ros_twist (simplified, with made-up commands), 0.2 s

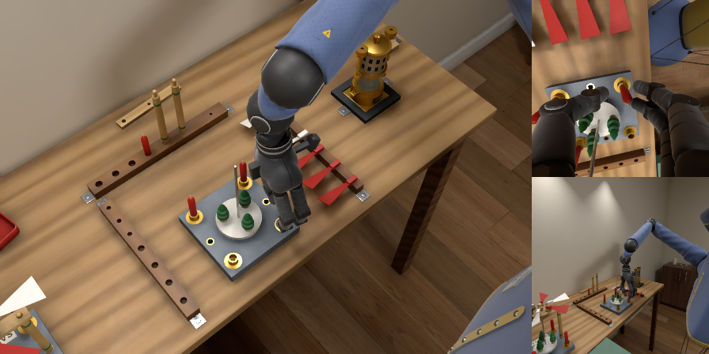R 567 16 928, -11 1 -99, -91 40 11, 35, tips 0 -29 177, 15 28 178, -15 28 178. Base. Camera 192 506 1972, 35 -42 -84, -76 -64 0

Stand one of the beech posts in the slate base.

twist: {linear: {x: -0.002, y: 0.003, z: 0.183}, angular: {x: 0.00, y: 0.00, z: 0.00}}
gripper: {position: 0.035}
thumb: {thumb_x: 0.000, thumb_y: 0.000, thumb_z: 0.000}
index: {index_x: 0.000, index_y: 0.000, index_z: 0.000}
middle: {middle_x: 0.000, middle_y: 0.000, middle_z: 0.000}
cmd_vel: {linear: {x: 0.000, y: 0.000}, angular: {z: 0.00}}
